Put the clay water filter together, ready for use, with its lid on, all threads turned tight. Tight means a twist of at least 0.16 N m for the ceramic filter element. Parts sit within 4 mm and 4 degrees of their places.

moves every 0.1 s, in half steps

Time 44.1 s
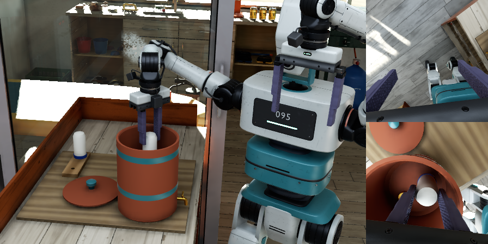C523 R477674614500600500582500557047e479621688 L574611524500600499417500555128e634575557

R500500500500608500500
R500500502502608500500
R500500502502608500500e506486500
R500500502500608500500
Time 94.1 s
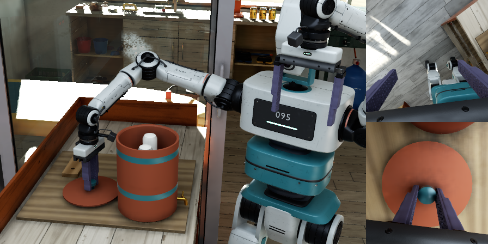C523 R426724622500600500464500407035e471629675 L574611524500600499417500555128e634575557

R498478500
R494452501
R491418498
R494394500e510480514
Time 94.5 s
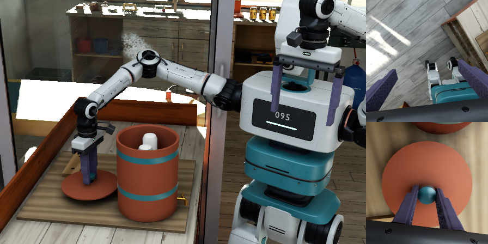C523 R425715623500600500464500407035e472627677 L574611524500600499417500555128e634575557

R496382501
R498380500
R500378500
R500376500
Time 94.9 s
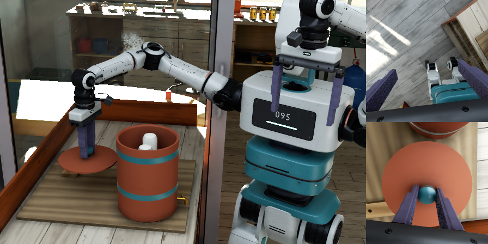C523 R424689623500600500464500407035e475620678 L574611524500600499417500555128e634575557

R501376498
R501380498
R500388500
R502400500e510466473
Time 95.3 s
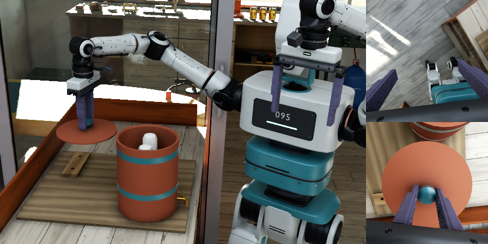C523 R424664623500600500464500407035e479609673 L574611524500600499417500555128e634575557

R515420494e510474483
R532442488
R560462477
R585482469
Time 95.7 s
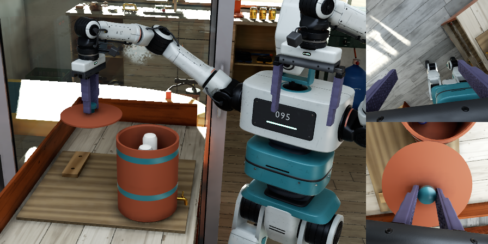C523 R431651620500600500464500407035e482604673 L574611524500600499417500555128e634575557

R600496465
R610504460
R611508458
R608508461e510492508
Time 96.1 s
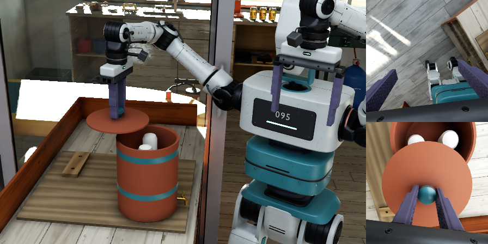C523 R455652612499600500464500407035e485601678 L574611524500600499417500555128e634575557

R597506466
R583506469
R564504476
R547500482
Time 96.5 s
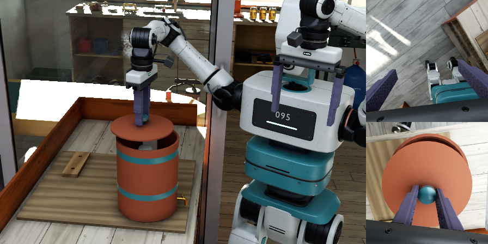C523 R473654605499600500464500407035e488598678 L574611524500600499417500555128e634575557

R526498489
hold
hold
hold
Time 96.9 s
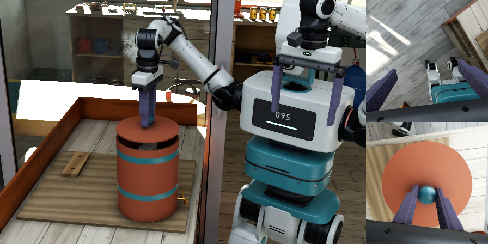C523 R476654604500600500464500407035e488597677 L574611524500600499417500555128e634575557

R501508498
R501518498
R500520500
R500516500
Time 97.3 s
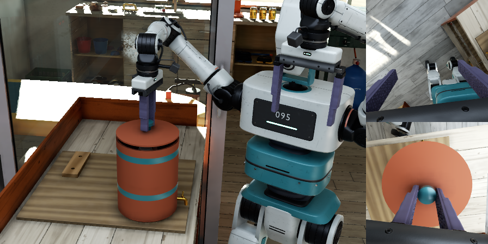C523 R476658603500600500464500407035e487598677 L574611524500600499417500555128e634575557

R500510500
R500506500
R502502500
R502500501
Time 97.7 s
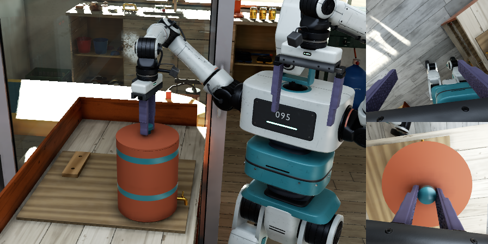C523 R476660603500600500464500407035e487599678 L574611524500600499417500555128e634575557

hold
R500498500
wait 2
R500500500500500500540
R500498500500500500540
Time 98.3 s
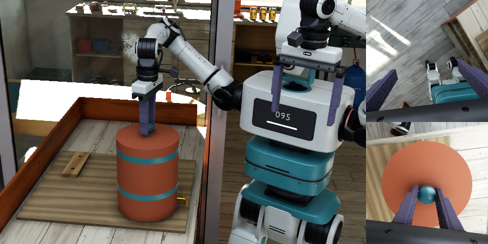C523 R476661603500600500464500407035e487599678 L574611524500600499417500555128e634575557

R500496500500500500540
R500492500500500500540
R500480500500500500540
R502462501500500500540
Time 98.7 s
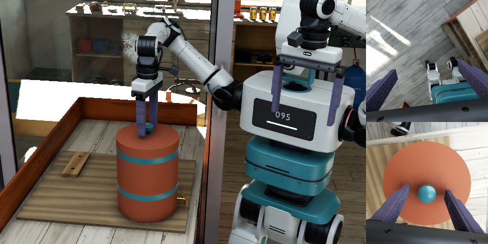C523 R476658603500600500464499407075e487598678 L574611524500600499417500555128e634575557

R504442501500500500540e511484493
R506428500500500500540e514480488
R513432503502500500540
R522442505502500500540
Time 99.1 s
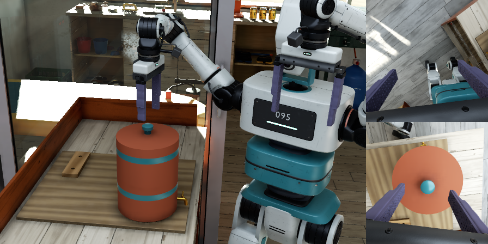C523 R478644604500600500464500407103e491594676 L574611524500600499417500555128e634575557

R524456506500500500525
R522470505
R513484503
hold
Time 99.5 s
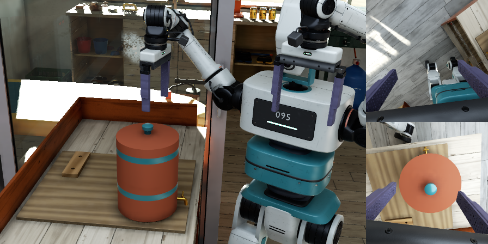C523 R482637605500600500464500407128e494591676 L574611524500600499417500555128e634575557

hold
hold
hold
hold
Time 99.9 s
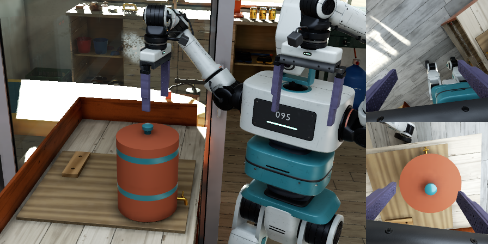C523 R482637605500600500464500407128e494591676 L574611524500600499417500555128e634575557

hold
hold
hold
hold
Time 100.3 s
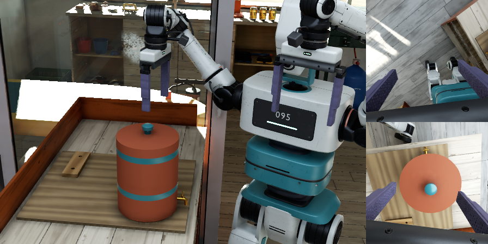C523 R482637605500600500464500407128e494591676 L574611524500600499417500555128e634575557

done
